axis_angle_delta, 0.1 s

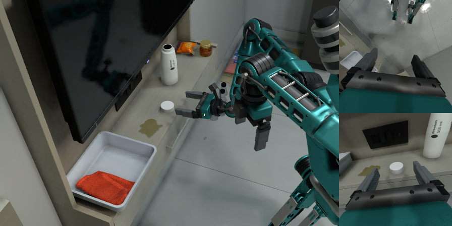R 337 -549 855, 69 -71 -16, -71 -70 2, 94. L 341 -64 1157, 0 0 -100, 0 100 0, 94. Camera 766 567 1946, -23 -69 -69, -93 36 -5

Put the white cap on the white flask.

right position: 0.0 -0.1 -0.1; rotation: 0.19 -0.56 -0.81 1.4
left position: 0.0 0.0 0.0
